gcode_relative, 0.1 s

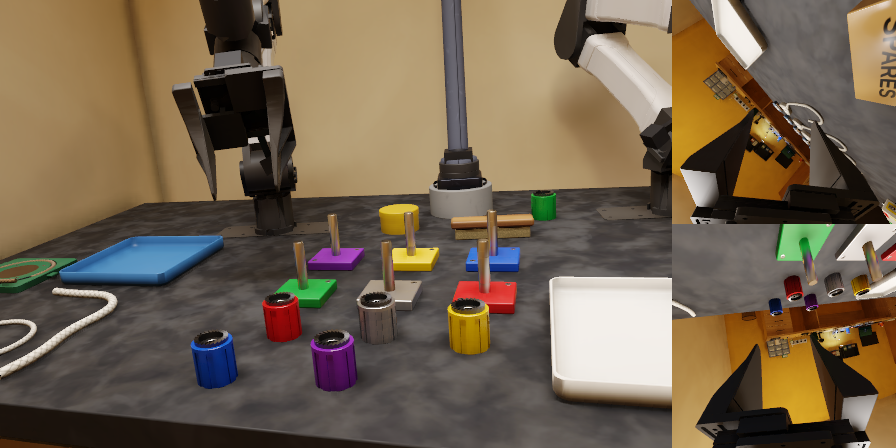R 375 -221 136, 78 19 -59, -22 97 3, 65. L 282 304 102, 83 -8 -55, -30 76 -57, 75. Camera 986 14 248, -94 -22 -25, -20 98 -10

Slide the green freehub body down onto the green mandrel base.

T1 G91 G1 X-1.6 Y23.3 Z-0.9 A1.1 B2.5 C1.3 S65.0
